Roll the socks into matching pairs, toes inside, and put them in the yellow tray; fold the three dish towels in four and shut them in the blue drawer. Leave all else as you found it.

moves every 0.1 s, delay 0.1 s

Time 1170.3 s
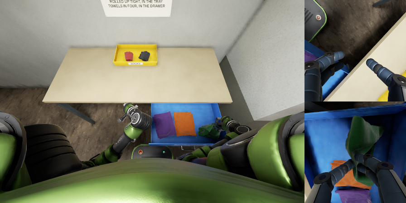C563 R614700303499599516505516401000t500492645i512507648m488509647e538653238 L462665312478594526439466572043t500531645i512471647m488470647e427653231 E500563

R499520520
R499519519499501500500
R500519519499501500500
R500518519500501500500
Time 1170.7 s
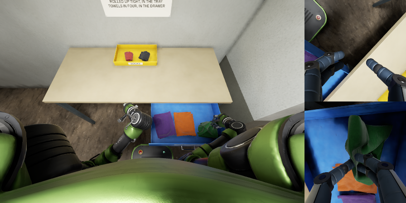C563 R614706309499599515503515401000t500492645i512507648m488509647e541654238 L462665312478594526439466572043t500531645i512471647m488470647e427653231 E500563

R500518518500502500500
R499518518
R499517517
R500516517500501499500
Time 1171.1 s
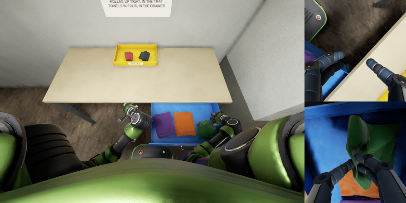C563 R614712315499599514502514401000t500492645i512507648m488509647e545654240 L462665312478594526439466572043t500531645i512471647m488470647e427653231 E500563

R500515515
R500513513501502500500
R499509510
R499506506501501500500
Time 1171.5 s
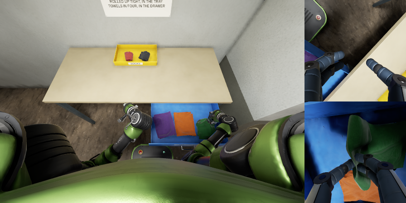C563 R614717320500599514501514401000t500492645i512507648m488509647e547655241 L462665312478594526439466572043t500531645i512471647m488470647e427653231 E500563

hold
hold
hold
hold
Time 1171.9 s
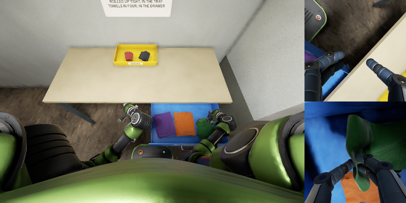C563 R614719322500599515500515401000t500492645i512507648m488509647e548655242 L462665312478594526439466572043t500531645i512471647m488470647e427653231 E500563

hold
R500501501
R500503504
R500507508
R500510511501500500500
R500512514
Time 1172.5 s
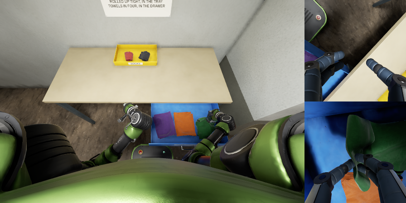C563 R614720323500599515500515401000t500492645i512507648m488509647e549655242 L462665312478594526439466572043t500531645i512471647m488470647e427653231 E500563

R500512515502500500500
R500512515502500500500
R499512515502500500500
R500512515502500500500
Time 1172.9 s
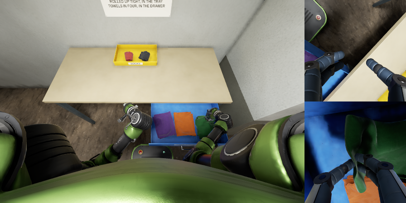C563 R614724328500599517500517401000t500492645i512507648m488509647e551655244 L462665312478594526439466572043t500531645i512471647m488470647e427653231 E500563

R499512514502500500500
R499511513503500500500
R499510513
R500509512503500500500
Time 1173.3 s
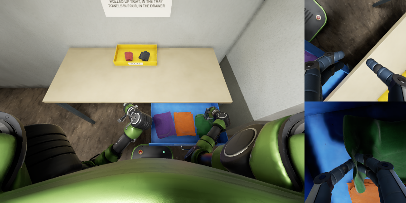C563 R614728332500598519500519402000t500492645i512507648m488509647e554655246 L462665312478594526439466572043t500531645i512471647m488470647e427653231 E500563

R500508511
R500507509502500500500
R500505507
hold
